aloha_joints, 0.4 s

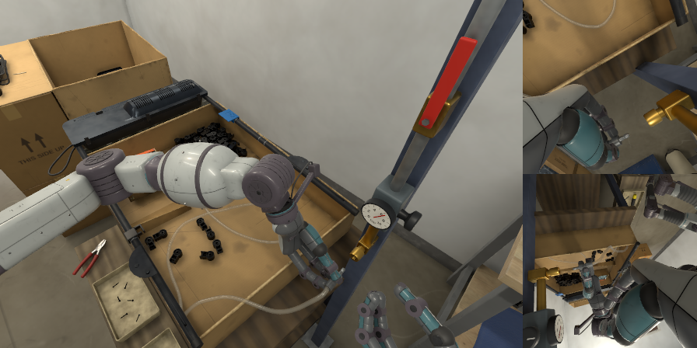R joints 122 76 -76 96 -22 69 -27, 733 -317 411, 51 84 20, -51 47 -72, 18, tips 21 39 153, 29 77 155, 6 77 154. L joints 116 19 -69 89 94 -78 158, 769 -208 264, -1 -94 -35, 0 -35 94, 11, tips 21 -40 154, 31 -71 155, 6 -72 154. Torso joints 312. Camera 481 -291 853, 49 49 -72, 71 -70 0
[2.026, 0.330, -1.205, 1.554, 1.636, -1.354, 2.750, 0.09, 0.021, -0.040, 0.154, 0.031, -0.071, 0.155, 0.006, -0.072, 0.154, 2.133, 1.323, -1.333, 1.674, -0.380, 1.202, -0.470, 0.15, 0.021, 0.039, 0.153, 0.029, 0.077, 0.155, 0.006, 0.077, 0.154, 0.312]

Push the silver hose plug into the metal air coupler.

[2.025, 0.320, -1.200, 1.520, 1.633, -1.352, 2.735, 0.00, 0.025, -0.060, 0.148, 0.030, -0.057, 0.150, 0.006, -0.067, 0.152, 2.132, 1.324, -1.333, 1.674, -0.379, 1.202, -0.471, 0.15, 0.021, 0.039, 0.153, 0.029, 0.077, 0.155, 0.006, 0.077, 0.154, 0.312]
